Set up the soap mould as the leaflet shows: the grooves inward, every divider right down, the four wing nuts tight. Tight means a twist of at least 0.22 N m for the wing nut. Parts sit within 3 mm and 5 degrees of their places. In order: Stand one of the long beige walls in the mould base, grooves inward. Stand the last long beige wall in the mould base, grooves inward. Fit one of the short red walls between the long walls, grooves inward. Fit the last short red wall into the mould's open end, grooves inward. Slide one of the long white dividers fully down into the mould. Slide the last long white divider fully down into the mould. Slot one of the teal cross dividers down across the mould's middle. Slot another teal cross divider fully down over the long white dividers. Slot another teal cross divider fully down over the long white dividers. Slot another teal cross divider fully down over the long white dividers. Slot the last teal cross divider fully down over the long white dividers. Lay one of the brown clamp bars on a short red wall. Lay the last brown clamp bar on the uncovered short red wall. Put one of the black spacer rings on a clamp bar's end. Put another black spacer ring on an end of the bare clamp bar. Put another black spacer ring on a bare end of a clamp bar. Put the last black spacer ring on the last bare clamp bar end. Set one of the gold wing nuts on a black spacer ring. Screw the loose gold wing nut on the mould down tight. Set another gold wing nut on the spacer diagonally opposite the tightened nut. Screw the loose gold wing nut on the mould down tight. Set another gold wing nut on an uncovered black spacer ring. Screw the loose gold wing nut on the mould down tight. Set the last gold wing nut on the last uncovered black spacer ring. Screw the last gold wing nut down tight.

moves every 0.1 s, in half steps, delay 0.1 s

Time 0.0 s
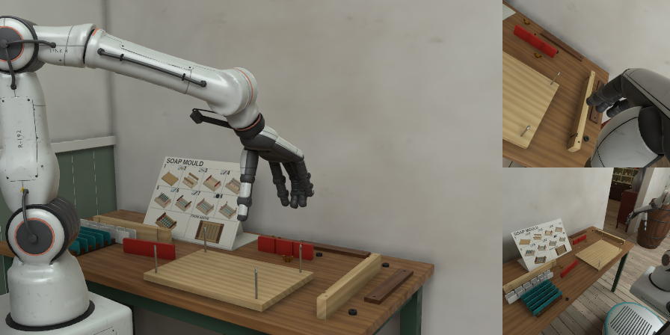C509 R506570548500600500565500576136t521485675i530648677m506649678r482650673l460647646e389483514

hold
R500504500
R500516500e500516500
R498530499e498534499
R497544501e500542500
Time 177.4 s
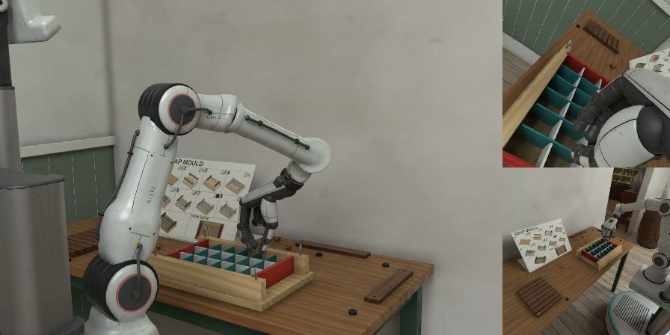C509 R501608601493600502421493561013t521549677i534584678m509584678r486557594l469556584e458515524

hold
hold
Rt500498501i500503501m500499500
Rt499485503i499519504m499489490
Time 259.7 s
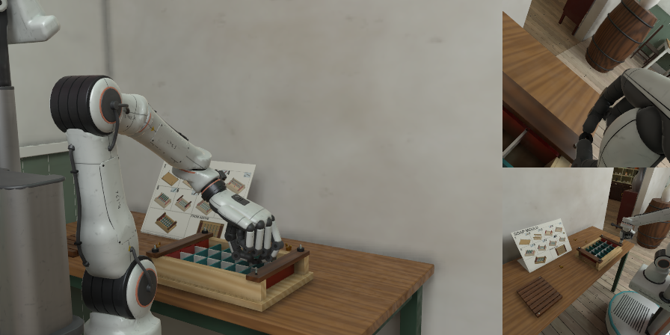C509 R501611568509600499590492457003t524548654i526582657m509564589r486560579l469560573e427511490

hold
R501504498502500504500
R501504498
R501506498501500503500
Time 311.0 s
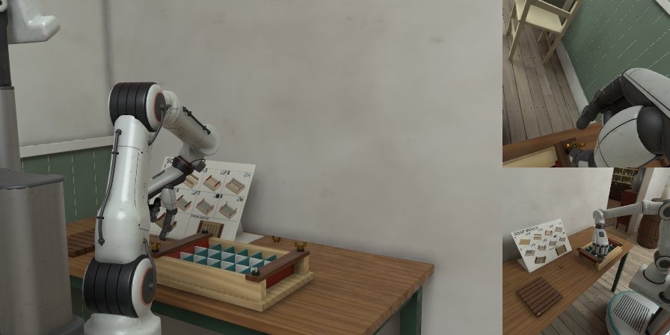C509 R430605618496600499402496482011t521545677i530594679m501561605r486557594l470555584e441514533

Rt500504500i500490499
Rt500503499i499498498
Rt501509498i500496497m500501498r500500497l500500499
Rt500501500i500497500m500501501r499500500l500500501
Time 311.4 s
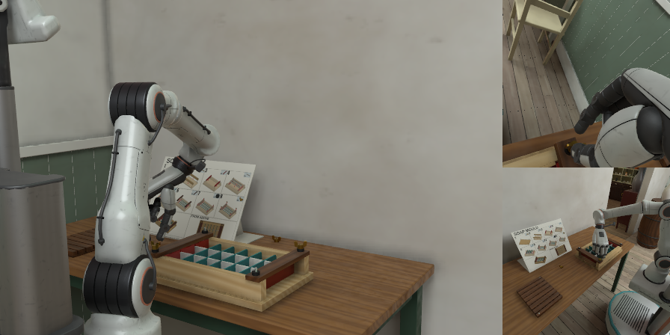C509 R430605618496600499402496482000t522553676i531585677m501562605r486557594l470555584e441514533

Ri500498501m499500501
Ri499498501r500500501l501500501
Rl501500500
Ri500498500
Rt500505499i500498499m500500499r500500499l500500499
Rt500499500i499501500m500501500l501500500
Rt500501500i499501500
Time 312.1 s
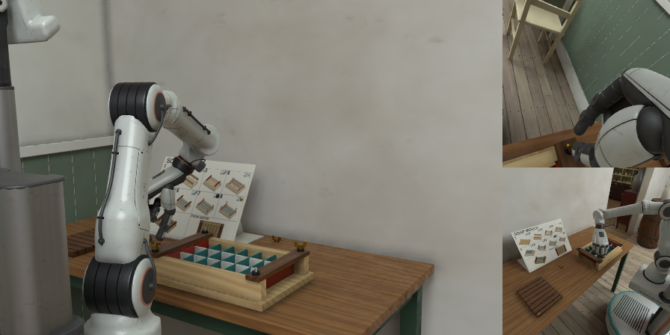C509 R430605618496600499402496482000t521554676i531582678m501562605r485557594l469555584e441514533

Rt500505498i500496498m500500498r500500498l501500499
Rt501512496i501489496m500499495r500500496l501500496
Rt501514495i502486495r500500496
Rt502510496m500499495r500500496l501501496
Rt501506498i500495499m500499495r500501496l501501496
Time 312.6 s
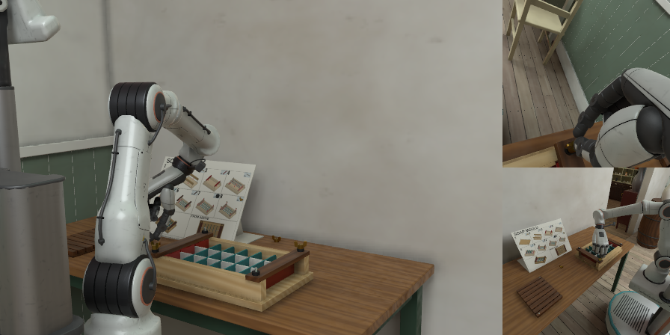C509 R430605618496600499402496482000t522561674i532575675m502561601r485557590l470556581e441514533

R501502498t500497501i497504501m500499495r500501496
R501508498t499493502i496507502m500500495r499501496l500501497
R499512497500502500500r499501496l500501497
R499514497500504500500t500501500i498499500m499502499r499502498l500501499
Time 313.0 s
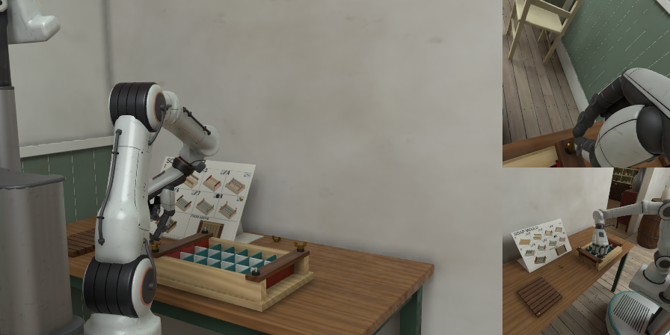C509 R431606618496600499402496482000t522559674i531578676m502560596r485558585l470557577e441514534

R501512498500512500500t501510497i500490497m499502499
R502508497500524500500t502515495i501485495m499502498r500502498l501500499
R500504496502534501500t503512496i501490496m500501497r500501497l500501498
R499502494502538501500t503508497i500495498m500501497r500501497l500501497
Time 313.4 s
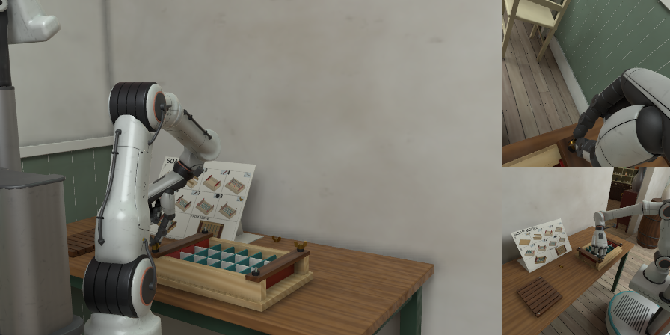C509 R431609618496600499400496491000t520561674i531574675m501563594r484560583l469558576e441514532

R499502494502538501500t503505498i497498499m501501497r500501497
R499502494502538501500t503501500i495502501m503501497
R499502494503538499500i495501500l501500499
R499502494501538498500t505503500m503500499
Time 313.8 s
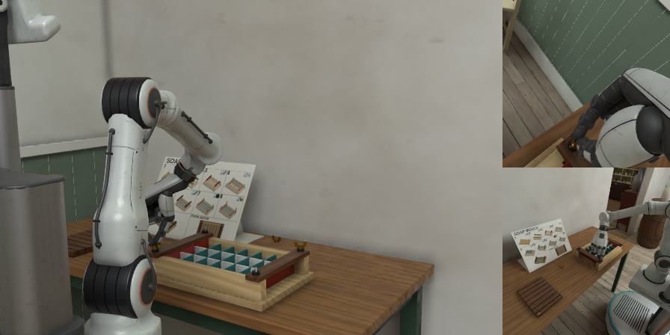C509 R431609618496600500402496520000t518561673i530575675m503564590r485561580l468559573e439511524

R499500494500540500500t505501500i498499499m502500500
R499500494502540501500i498499500m502500500
R499502494503538499500m502500500
R498502496503538499500
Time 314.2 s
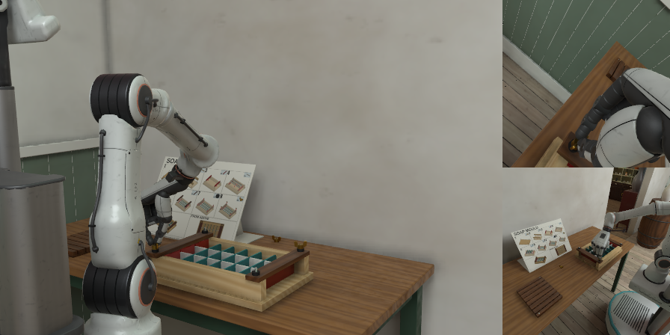C509 R430609618497600501412497547000t516561674i526576676m506564589r485561580l468559572e436510514

R499500497503538499500t506500501i499499500
R500502496502538501500i499500500m501500500
R499502497502538501500t506499501i499501500r500501500
R499502497501540498500t506498501i498502500m501500501l501500501
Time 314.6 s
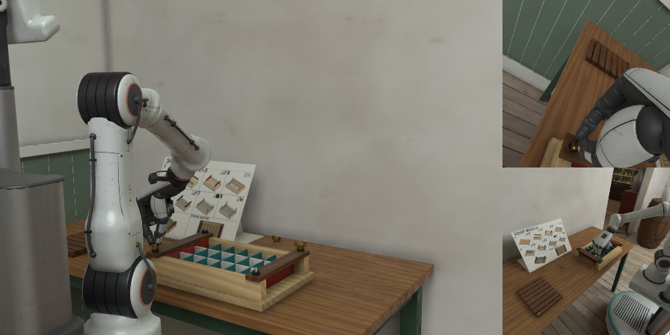C509 R430609618497600502431496572000t515561674i525576676m508564589r485561580l468559572e433509503

R499502497501540498500t506496501i498503501m501500503r501500501l501499502
R499502497503538499500m500499504r501499503l501499503
R501502498503538499500t507498501i499501500
R501502498501540498500t507500501i499500500m500500501r500500501l501500501
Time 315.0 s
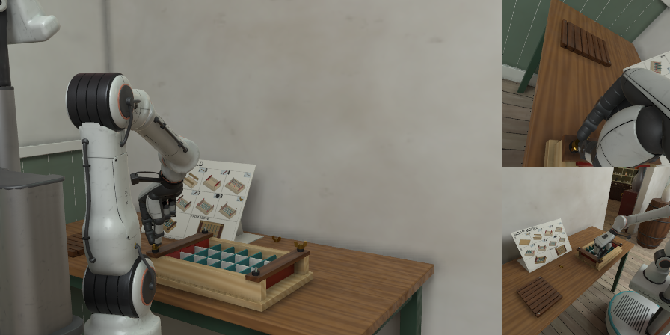C509 R430609618498600502451497587000t514559674i524576676m509563591r486561581l469558574e431510496

R501502498501540498500i500499500m500501498r499500498l501501499
R502502497501538498500t508502500i500498499r499501497l501501498
R502502497501536498500t508501501i500499500m500500498l500501498
R503502499501536498500t508499501i499500500
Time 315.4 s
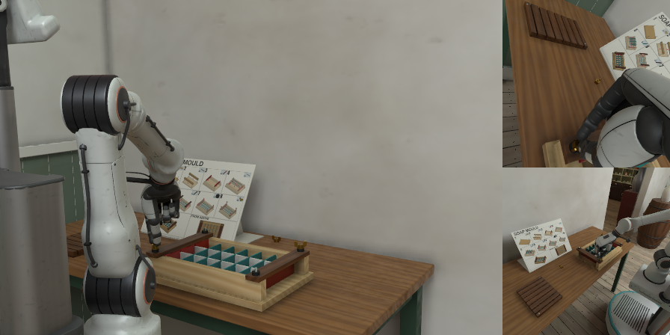C509 R430609618499600502482497598000t514561673i524576676m509564591r485561581l469559573e432511488

R503502499501536498500m500500499
R502504497500534500500t508498501i499501500
R502504497500534500500t508497502i499503501m500500501r500500501l501499501
R502504497501536498500m500499503r500499502l501499502
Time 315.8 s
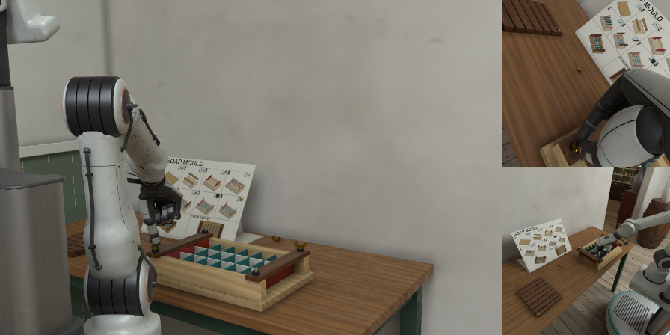C509 R430609618499600503508497600000t513560673i524576676m509564590r485561580l469560573e434511486

R502502497499538497500m500499504r500499503l501499503
R502504497498538499500
R504504498500540500500t510495502i499503501m500500503r500499502l501499502
R504502498501540498500t510494502i498504501m500499503r500499503l501499503
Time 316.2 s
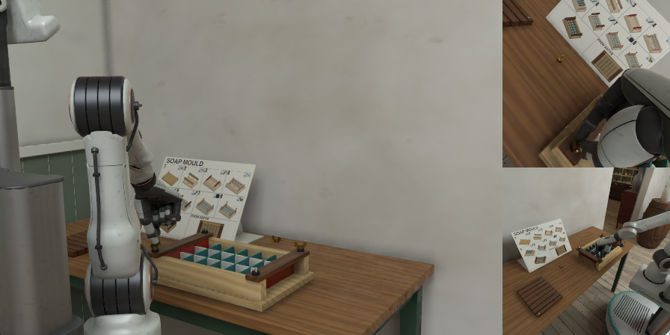C509 R430609618501600503531497595000t511560674i524577676m509563593r485560583l469558575e435511487

R504502498499540497500m500499504r500499504l501499503
R504502498498536499500i498505501m500499504r500499504l501499503
R502502497498528499500t511496503i498503501r500499502
R503502495498518499500t512498502i499501500m500501499r500500499l501500499
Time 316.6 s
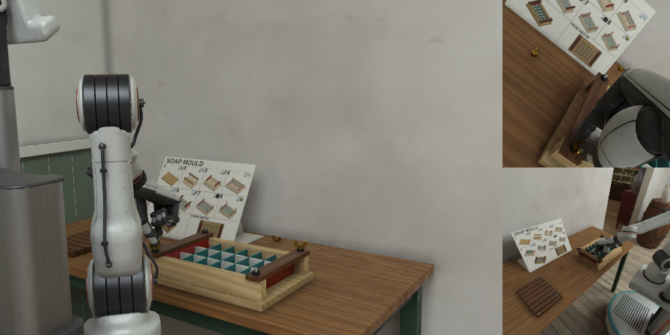C509 R430609619502600503557497582000t510559673i524576676m509562598r486558588l470557579e436510493

Rt512500502i499500500m500500496r500501496l501501497
Rt512499502m500500496l501501497
Rt513498502i499501501m500500496r500501496l500501497
Rt512496502i498503501m500501498r500501498
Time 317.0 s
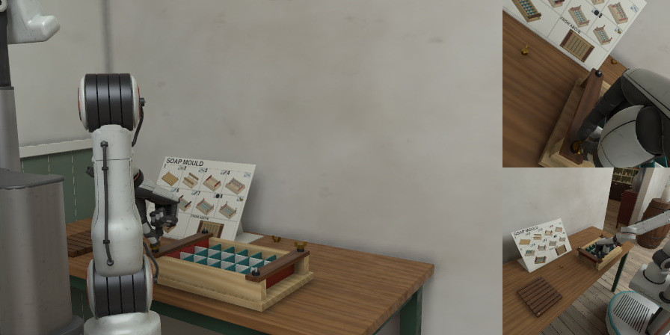C509 R430609619502600503561497579000t509560673i525576676m509562595r486559585l470557577e436510493

R503504495498494499500t512495503m500501500r499500500l500500501
R503504495498480499500t512494503i498504501m500500503r500499503l501499503
R504502493500470500500i498505501m500499504r500499504l501499504
R504502493500466500500m500499505r500499504l501499503
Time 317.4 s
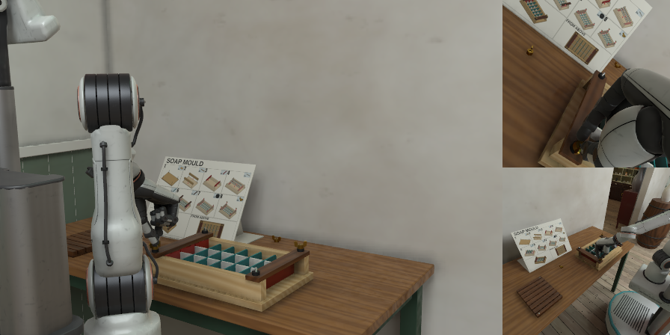C509 R430609619502600502555497584000t510560673i524576676m509563595r485559584l469557577e436510492

R503502495500466500500t510494503m500500504r500499503l500499503
R505502496500464500500m500500503r500499502
R505498496502466501500t509493503i499505502m500500502r500500502l501500502
R504494498502470501500m500500503r500500503l501500502
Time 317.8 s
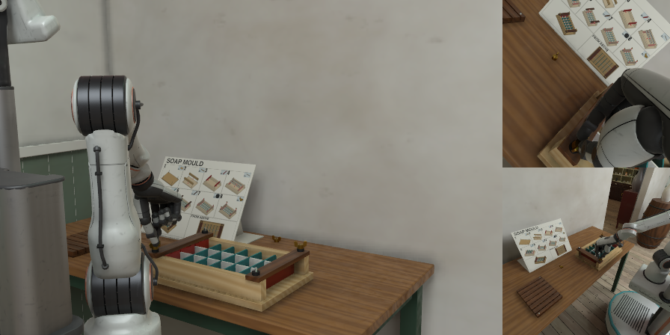C509 R431609618502600502526497596000t515559674i523577676m509562600r486558589l469556581e435511486

R504482498502480501500t506490502i499506501m499500503r500500503l501500503
R501462498t504490502m499500503r500500503
R517450506500502500500t503491501i499503500m500500503r500499502l500500502
R542450523500508500500t501497500
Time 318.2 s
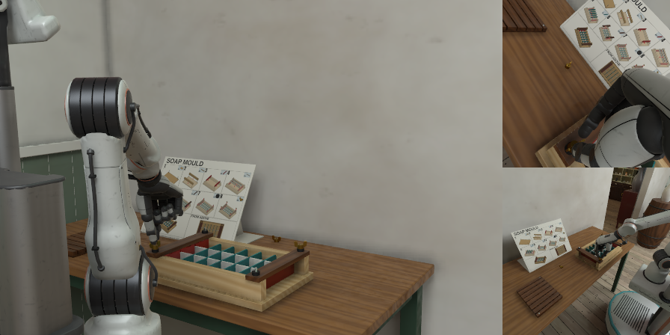C509 R431604618501600503514497599002t521549677i523583678m509562604r486558593l470556584e434512484

R567470536499512502500
R582492543500514500500
R588508548500516500500
R590510549501516498500
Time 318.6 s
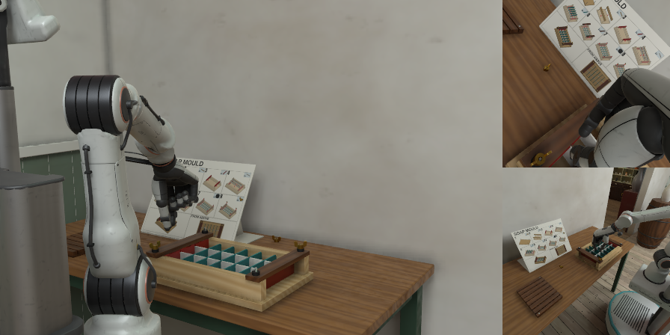C509 R446599627500600502523498597005t522547676i522585678m509562606r486557593l470556585e432510494

R593510548502516497500
R591508547502516497500
R590508549501518498500
R592508550502518497500
